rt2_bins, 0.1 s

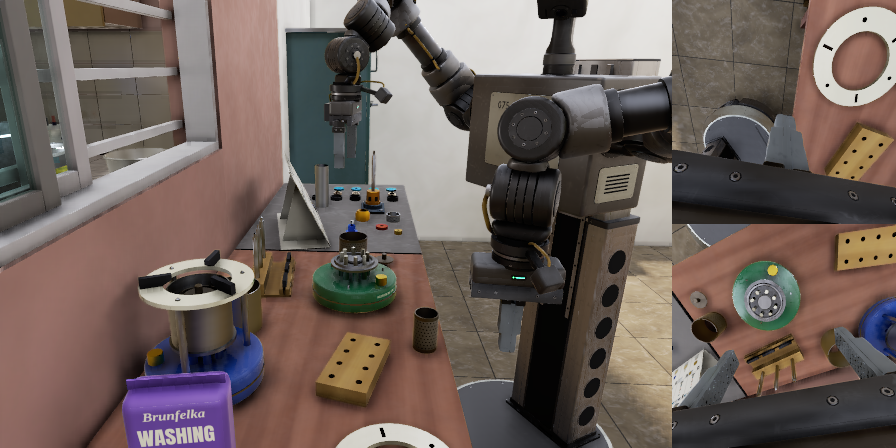R 500 -132 353, 0 0 -100, 62 78 0, 110. L 499 371 181, -1 0 -100, 81 -59 0, 0. Base. Camera 956 795 542, -40 -86 -31, -91 42 0

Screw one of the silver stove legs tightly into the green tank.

0 134 123 126 128 128 121 93 128 128 128 128 128 128 255 128 128 128
